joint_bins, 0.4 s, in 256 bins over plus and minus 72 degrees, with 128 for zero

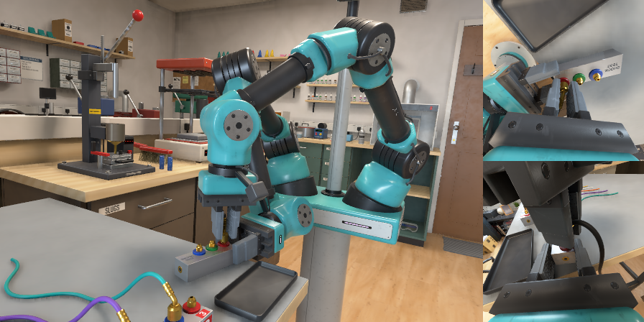R joints -14 64 115 -150 87 -20, 694 -10 23, 96 -24 -12, -25 -97 0, 35. L joints -25 57 79 -23 54 -93, 704 -18 59, 0 0 -100, 74 -67 1, 15. Camera 1176 273 268, -86 -48 -15, -50 87 6

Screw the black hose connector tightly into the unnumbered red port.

128 128 128 128 128 128 1 128 128 128 128 129 150 83
